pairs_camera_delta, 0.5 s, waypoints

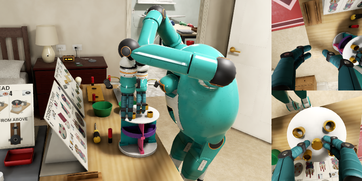R 20 80 1200, -1 93 36, 6 36 -93, 35, tips 0 -27 145, 12 25 147, -12 26 147. L -31 83 940, -4 93 38, 1 -38 93, 29, tips 0 24 146, 12 -23 147, -12 -23 147. Base. Camera 1524, 3 -93 -37

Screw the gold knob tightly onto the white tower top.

R: position x=-3 y=-1 z=-1 rotation rx=+0.7 ry=-41.3 rz=-15.7 grip=+1 thumb thumb_x=+0 thumb_y=-1 thumb_z=+0 index index_x=+0 index_y=-1 index_z=+0 middle middle_x=+0 middle_y=+0 middle_z=+0 | L: position x=+0 y=+0 z=+0 thumb thumb_x=+0 thumb_y=+0 thumb_z=+0 index index_x=+0 index_y=+0 index_z=+0 middle middle_x=+0 middle_y=+0 middle_z=+0
